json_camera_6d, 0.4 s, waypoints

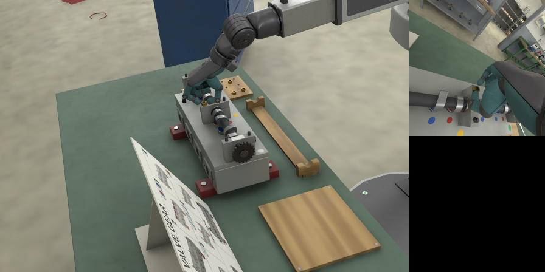R 0 -85 1412, 12 82 56, -99 4 15, 2, tips 18 32 104, 18 65 105, 7 33 76, -8 29 69, -17 31 60. Base. Camera 850, -12 -83 -55
{"arm": {"position": [0.000, -0.085, 1.412], "rotation": [-0.101, 0.573, -0.813, -0.987, 0.045, 0.154], "gripper": 0.002, "thumb": [0.018, 0.032, 0.104], "index": [0.018, 0.065, 0.105], "middle": [0.007, 0.033, 0.076], "ring": [-0.008, 0.029, 0.069], "little": [-0.017, 0.031, 0.060]}, "base": [0.000, 0.000, 0.000]}

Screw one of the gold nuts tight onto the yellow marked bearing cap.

{"arm": {"position": [-0.002, -0.086, 1.414], "rotation": [0.603, 0.387, -0.697, -0.790, 0.410, -0.456], "gripper": 0.002, "thumb": [0.018, 0.032, 0.104], "index": [0.017, 0.065, 0.105], "middle": [0.006, 0.036, 0.084], "ring": [-0.009, 0.031, 0.077], "little": [-0.018, 0.032, 0.071]}, "base": [0.000, 0.000, 0.000]}
